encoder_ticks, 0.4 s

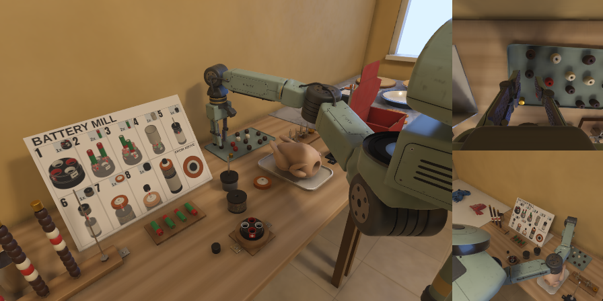R joints 44 98 -85 65 -84 98 -159, 850 -122 53, 0 1 -100, 1 -100 -1, 28. Torso joints 579. Base. Camera 153 421 510, 67 -55 -50, -65 -75 -5
2550,3160,1078,2789,1087,3158,239,28,579,0,0,2048

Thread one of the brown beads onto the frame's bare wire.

2539,3157,1073,2766,1080,3152,227,28,579,0,0,2048
